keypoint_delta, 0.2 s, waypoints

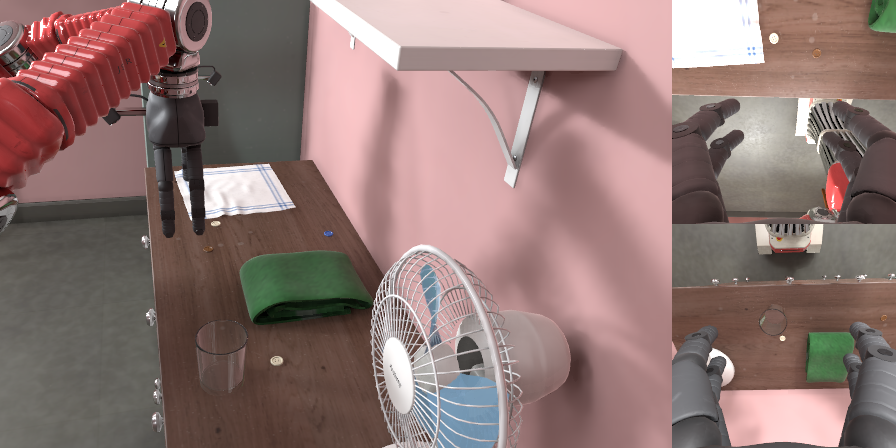R -177 397 713, 0 100 0, -29 0 96, 126, tips 18 -74 147, 18 74 147, -18 74 147, -18 -74 147. L -284 486 1123, -4 100 -1, 29 0 -96, 92, tips 18 56 147, 18 -52 147, -18 -52 147, -18 52 147. Camera 716, 5 51 86, 100 -9 0

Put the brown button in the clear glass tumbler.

R500500500 L514540488494499513503500483t500493500i500511496m500511496r500489496
